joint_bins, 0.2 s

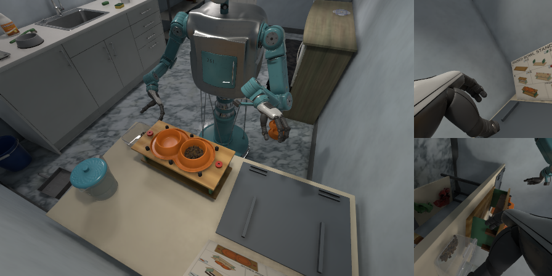R joints -10 33 4 123 60 -40 -100, 464 -267 86, 85 -11 -51, 13 99 0, 96, tips 15 -21 118, 21 113 120, 4 115 121. L joints 24 25 -17 129 -39 -98 64, 512 369 240, 53 36 -77, -37 -72 -59, 52, tips 15 -13 124, 21 -80 125, 4 -80 125. Torso joints 278. Base. Camera 1029 344 787, -59 -28 -76, -41 91 -3

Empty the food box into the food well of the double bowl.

128 128 125 123 130 132 124 255 128 129 129 128 126 129 128 127 128 128 128 128 128 128 128 128 138 128 128 128 128 128 128 128 128 128 128 128 128 128
